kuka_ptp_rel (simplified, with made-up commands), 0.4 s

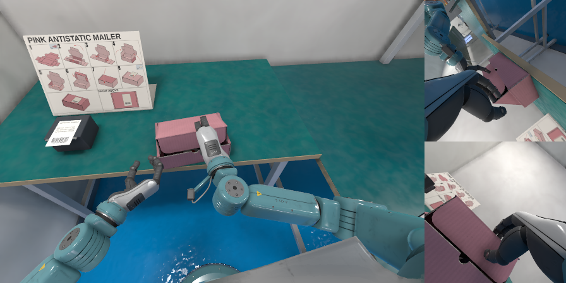R joints 27 26 -64 118 -55 -70 74, 499 -78 125, 78 -3 -62, 62 5 78, 33, tips 15 25 123, 21 72 125, 4 73 125. L joints 5 40 -41 124 -31 -15 -28, 453 100 107, 99 -2 -11, 2 100 0, 24, tips 15 -27 124, 21 -66 125, 4 -66 125. Torso joints 297. Base. Head -14 52. Camera 145 -19 546, 60 -15 -78, -25 -97 0

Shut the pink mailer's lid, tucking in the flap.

R: PTP_REL {A1 2.24, A2 -1.17, A3 3.33, A4 4.85, A5 19.17, A6 -7.19, A7 -10.59}
R: GRIP(30.1)
R: SET_thumb({thumb_x -0.3, thumb_y -5.1, thumb_z 0.7})
R: SET_index({index_x -0.1, index_y 5.1, index_z 0.6})
R: SET_middle({middle_x 0.0, middle_y 0.9, middle_z 0.2})
L: PTP_REL {A1 -0.09, A2 -0.08, A3 0.03, A4 -0.07, A5 -0.09, A6 0.07, A7 -0.01}
